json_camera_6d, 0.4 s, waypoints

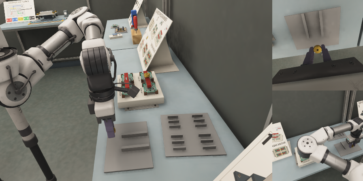R -77 119 591, 10 86 51, 14 49 -86, 26. Base. Camera 474, -8 -85 -52
{"arm": {"position": [-0.077, 0.119, 0.591], "rotation": [0.985, -0.154, 0.074, 0.142, 0.494, -0.858], "gripper": 0.026}, "base": [0.000, 0.000, 0.000]}

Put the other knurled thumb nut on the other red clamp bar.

{"arm": {"position": [-0.076, 0.057, 0.602], "rotation": [0.840, -0.344, 0.421, 0.536, 0.395, -0.746], "gripper": 0.016}, "base": [0.000, 0.000, 0.000]}
